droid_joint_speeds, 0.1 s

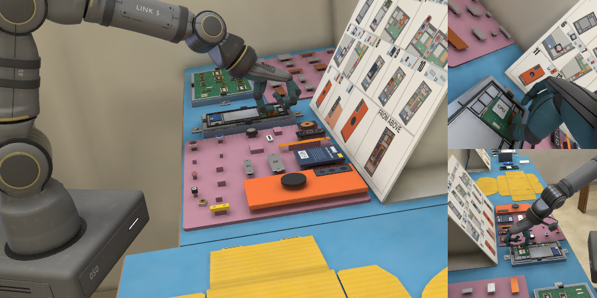R joints -36 8 0 108 -26 25 36, 467 268 23, 9 4 -100, 94 32 10, 11, tips 15 23 90, 15 55 91, 6 37 62. Torso joints 367. Base. Camera 667 -633 352, -32 86 -39, 95 28 -14

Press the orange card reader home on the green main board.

[-0.03, 0.03, -0.02, 0.04, -0.09, -0.05, 0.11, 0.86, 0.000, 0.000, 0.000, 0.000, 0.000, 0.000, 0.000, 0.000, 0.000, 0.000, 0.000, 0.000, 0.00]
